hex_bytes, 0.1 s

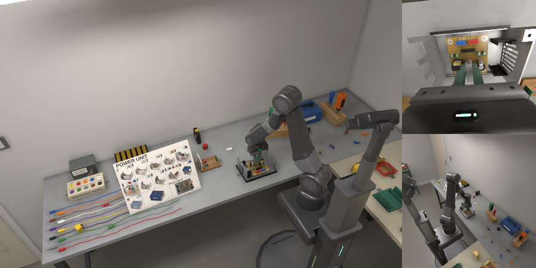R 226 1399 1284, 0 100 0, -94 0 -35, 16. Base. Camera 1470, -5 67 74, 100 8 0

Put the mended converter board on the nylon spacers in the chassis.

7F87FC80A800800800FFF800800800
